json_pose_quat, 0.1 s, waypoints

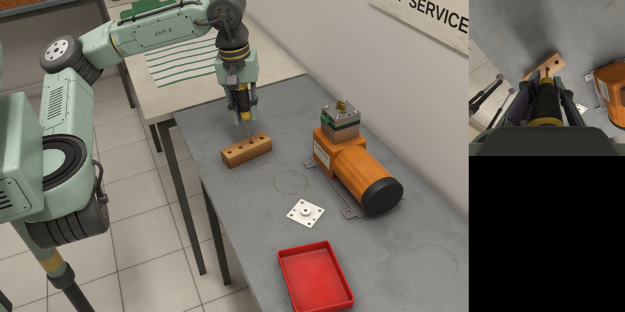R 613 203 120, 5 -2 -100, 88 -47 5, 25. Base. Camera 375 -552 665, 19 74 -64, 93 -34 -11
{"arm": {"position": [0.613, 0.203, 0.120], "rotation": [0.021, 0.856, 0.516, 0.014], "gripper": 0.025}, "base": [0.000, 0.000, 0.000]}

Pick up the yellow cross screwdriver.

{"arm": {"position": [0.613, 0.204, 0.118], "rotation": [0.024, 0.856, 0.516, 0.012], "gripper": 0.000}}
